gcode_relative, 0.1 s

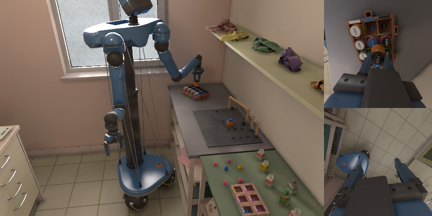R 336 -470 992, 5 -5 -100, 0 -100 5, 94. L 81 700 1013, 0 0 -100, 51 86 0, 35. Base. Camera 1359 -1067 1947, -61 61 -50, 71 70 -2

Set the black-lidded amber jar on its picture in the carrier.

T2 G91 G1 X-10.9 Y8.5 Z-1.0 A-0.1 B0.0 C3.8 S0.0
